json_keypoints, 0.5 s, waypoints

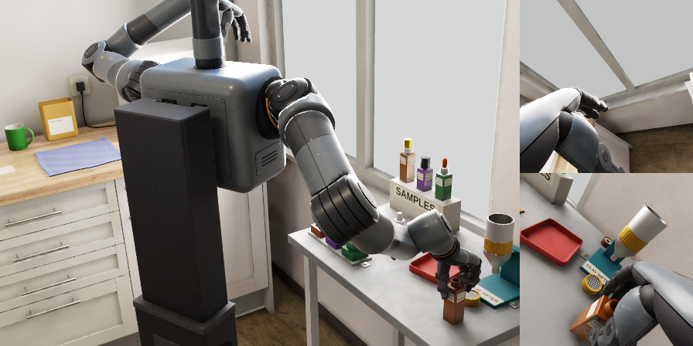R 271 -482 87, 1 0 -100, 92 -39 1, 45, tips 17 15 124, 26 77 125, 6 77 125, -13 40 66. L 488 274 566, 0 0 -100, -100 0 0, 96, tips 17 13 122, 29 -106 123, 6 -107 125, -18 -107 121. Camera -948 -857 898, 74 55 -38, 58 -82 -6
{"right": {"points": [269.3, -482.3, 206.7, 241.0, -469.7, 86.3, 301.2, -494.9, 87.2], "thumb": [16.7, 15.3, 123.8], "index": [26.3, 77.4, 125.2], "middle": [5.6, 76.6, 124.7], "ring": [-13.1, 40.1, 66.4]}, "left": {"points": [487.8, 274.0, 685.7, 429.7, 274.1, 565.7, 545.7, 274.1, 565.6], "thumb": [16.9, 12.7, 121.9], "index": [29.1, -106.0, 123.5], "middle": [5.6, -106.9, 124.6], "ring": [-18.0, -107.0, 121.0]}}

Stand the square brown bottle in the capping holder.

{"right": {"points": [269.3, -481.6, 206.8, 249.4, -472.6, 86.5, 293.1, -490.9, 87.2], "thumb": [16.8, 23.3, 123.8], "index": [24.7, 64.5, 125.2], "middle": [5.6, 67.0, 124.7], "ring": [-13.1, 40.1, 66.5]}, "left": {"points": [487.5, 274.6, 685.6, 429.4, 274.5, 565.7, 545.4, 274.7, 565.6]}}
